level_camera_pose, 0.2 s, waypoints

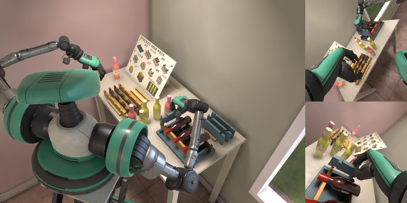R 126 933 874, -13 97 22, -51 -26 82, 6, tips 15 36 124, 24 56 125, 7 57 125, -9 41 59, -20 38 54. L -287 762 942, -1 100 1, -100 -1 -9, 41, tips 15 -19 124, 24 -75 125, 6 -75 125, -10 -40 66, -22 -39 59. Base. Camera 1093, 0 70 71, 100 -1 0
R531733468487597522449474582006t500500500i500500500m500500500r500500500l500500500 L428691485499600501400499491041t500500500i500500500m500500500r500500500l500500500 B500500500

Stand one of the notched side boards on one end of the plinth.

R531734468486597522447474581000t503525489i497486494m499489495l501500500 L428691485499600501400500491041i500499500
